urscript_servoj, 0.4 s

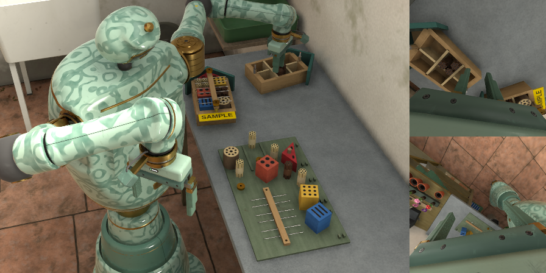R joints 148 41 -113 86 -103 135 -113, 440 -261 456, -1 0 -100, -96 -26 1, 110. L joints 97 129 -96 99 120 -102 9, 119 672 134, -1 1 -100, 14 -99 -1, 34. Torso joints 347. Base. Camera 968 -748 1262, -48 57 -67, 77 64 -2
servoj([2.5880, 0.7226, -1.9695, 1.5087, -1.8033, 2.3543, -1.9740]) # right
rq_move(0) # right
servoj([1.6908, 2.2523, -1.6804, 1.7272, 2.0920, -1.7733, 0.1643]) # left
rq_move(176) # left
set_torso([0.347])
set_base([0.000, 0.000, 0.0000])

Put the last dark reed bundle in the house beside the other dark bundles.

servoj([2.5865, 0.7226, -1.9689, 1.5085, -1.8030, 2.3530, -1.9731]) # right
servoj([1.6594, 2.1779, -1.6763, 1.9957, 2.0750, -1.7524, 0.3185]) # left
set_base([0.000, 0.000, 0.0004])
